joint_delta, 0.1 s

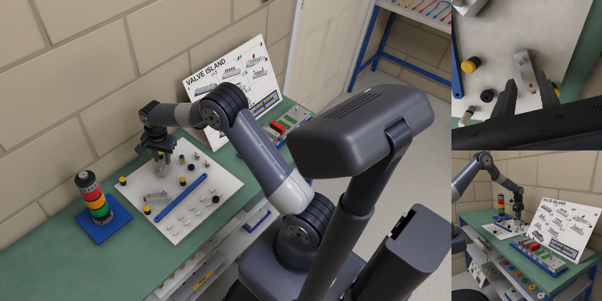R joints -7 55 64 0 61 -111, 619 71 870, 0 -1 -100, 88 48 0, 32. Torso joints 498. Base. Camera -132 506 1904, 46 -46 -76, -71 -71 0

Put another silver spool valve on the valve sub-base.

R499517505500478501500 B500500500
